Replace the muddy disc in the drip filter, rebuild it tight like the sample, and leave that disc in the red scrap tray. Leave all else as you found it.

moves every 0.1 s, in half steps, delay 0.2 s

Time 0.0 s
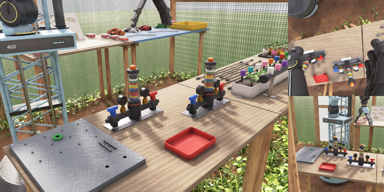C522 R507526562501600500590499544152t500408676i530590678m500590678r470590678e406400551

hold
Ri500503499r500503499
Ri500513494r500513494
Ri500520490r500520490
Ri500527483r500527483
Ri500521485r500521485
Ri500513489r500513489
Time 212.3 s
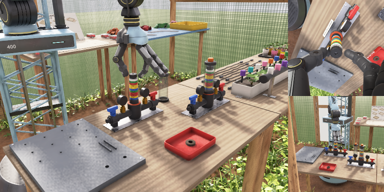C522 R487565482500600499597500478039t500468675i530622659m500530678r470623659e409414509

R500500500501404502500
R500502500502404499500
R500500500502404499500
R500500500500404500500
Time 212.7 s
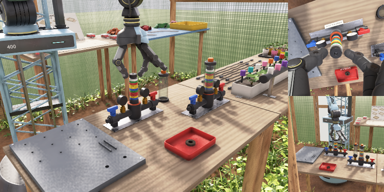C522 R487565482499600500587501549039t500468675i530622659m500530678r470623659e404416500

R500502500500404500500
R500502500501404502500
R499500498501406502500
R500500500502406499500
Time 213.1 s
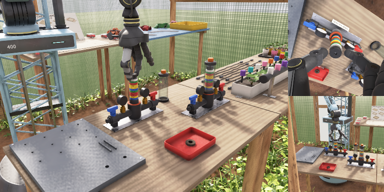C522 R487565482500600499531500595039t500468675i530622659m500530678r470623659e399420491

R500500500502408499500
R500502500500408500500
R501502502500408500500e479532457
R500500500500408500500
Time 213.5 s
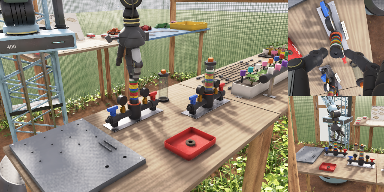C522 R487565482500600500460500592039t500468675i530622659m500530678r470623659e395425482

R497500499501412502500t500501500i500502498m500498500r500502498
R500500500501424502500t500505500m500495500
R501502502502444499500t500508500m500491500
R500500500502472499500t500503500i500503497m500497500
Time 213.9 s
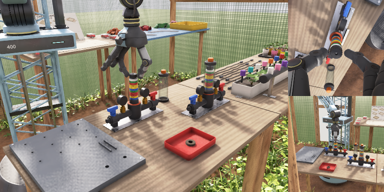C522 R487565482500600499414500552039t500468675i530622659m500530678r470623659e390432473

R500500500500492500500t500503499i500502498m500494498r500502498
R501500502t500507498i500499501m500487496r500498501
Rt500513496i500495504m500479492r500494505
R500498500i500493505r500493506
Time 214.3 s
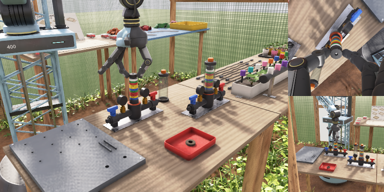C522 R487565482500600500402500519028t500474675i530621661m500524678r470622660e389435470

R500498500500508500500t500512496i500492506m500480492r500494504
R500498500500532500500i500492505m500480493r500495503
R500498500499556498500i500492505r500495503
R500498500499576498500i500492505r500493505
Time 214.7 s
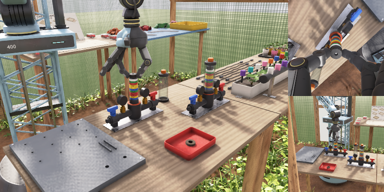C522 R487566482500600500402500521023t500476675i530613666m500522677r470612667e389435470

R500498500500588500500i500492505r500492505
R500498500500592500500r500496503
R500498500498594501500r500501499e520474537
R500498500498594501500r500501499
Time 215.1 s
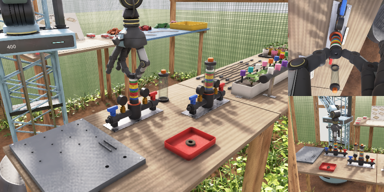C522 R487566482500600500427500569022t500476675i530604672m500522677r470605672e392429477

R500498500500592500500t500512496r500503498
R500498500499592498500
R500498500498594501500
R500498500498596501500
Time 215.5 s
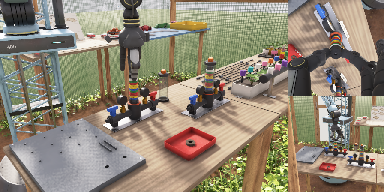C522 R487566482500600500490500599022t500476675i530600675m500521677r470601675e396424485

R500498500500598500500
R500498500499598498500
R500498500498596501500
R500498500498596501500
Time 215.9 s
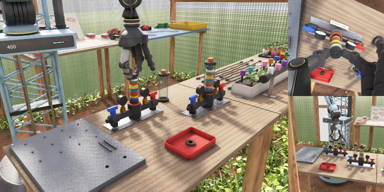C522 R487566482500600500559500581022t500476675i530600675m500521677r470606672e401419494

R500498500500596500500
R498498501499596498500
R498498501498596501500
R500498500498598501500
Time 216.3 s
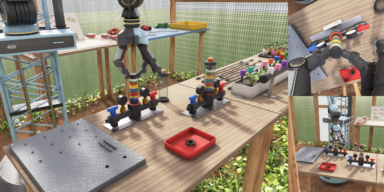C522 R487566482500600500598500520022t500475675i530600675m500521677r470606672e406416503

R501498502500598500500
R499498503499596498500
R501498502498596501500
R501498502500596500500
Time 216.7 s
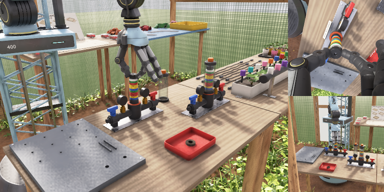C522 R487566482500600500585500448022t500475675i530600675m500521677r470606672e411414512

R501498502500596500500
R501498502500596500500
R501498502498596501500
R501498502498596501500
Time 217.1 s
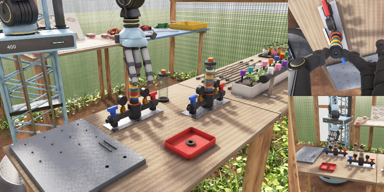C522 R486566482500600500528500404022t500476675i530600675m500521677r470606672e416413520

R501498502500596500500
R501498502499596498500
R501498502498598501500
R501498502498598501500
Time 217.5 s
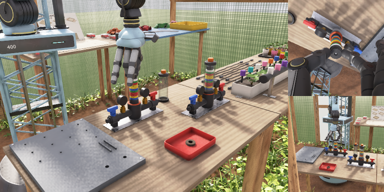C522 R486566482500600500456500410022t500476675i530600675m500521677r470606672e421413528

R503500501500596500500
R501498502500596500500
R503498501500596500500
R503498501498596501500
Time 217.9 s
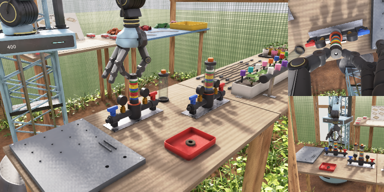C522 R486566482500600500407500464022t500476675i530600675m500522678r470606672e426415537

R501498502498590501500
R501498502500576500500e515508526
R500498500499556498500t500507498m500487496r500501499
R500498500500528500500t500501500m500498500r500501500
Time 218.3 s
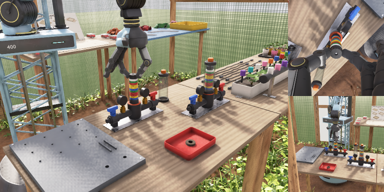C522 R487566482500600500406500535022t500476675i530600675m500522678r470606672e431418546

Rt500499500m500501500r500501500
hold
Rt500499499m500500499
Rm500500499
